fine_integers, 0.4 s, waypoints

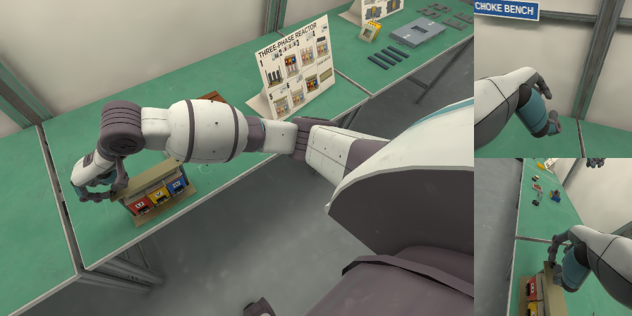R 540 78 933, 0 0 -100, 50 86 0, 0, tips 13 47 134, 36 65 135, 9 56 87. L 758 480 1145, 52 -52 -67, -84 -43 -32, 18, tips 24 -31 134, 25 -86 135, 8 -54 93. Base. Camera 128 -41 1500, 45 -32 -83, -58 -82 0
53951,7845,93315,-8167,-30323,-25,0,1314,4728,13421,3569,6538,13527,894,5579,8671,75767,47992,114500,22510,-15875,11997,1795,2403,-3142,13358,2531,-8555,13471,840,-5399,9277,0,0,0

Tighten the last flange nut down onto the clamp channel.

53936,7894,93220,-8170,-30318,-9,0,2258,5069,13159,2999,6390,13205,896,5579,8595,75776,48032,114439,22508,-15883,11970,1846,2404,-3072,13354,2502,-8563,13473,842,-5400,9288,-6,5,0
